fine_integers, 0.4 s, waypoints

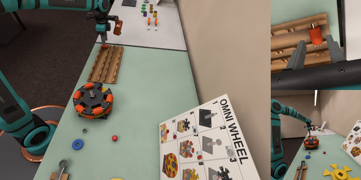R 406 516 64, 1 0 -100, 7 100 0, 42. Camera 590 -260 581, 3 60 -80, 100 2 5
40628,51578,6449,1139,31344,-32,4155

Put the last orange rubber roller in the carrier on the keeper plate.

40651,51529,3022,1142,31345,-34,4155
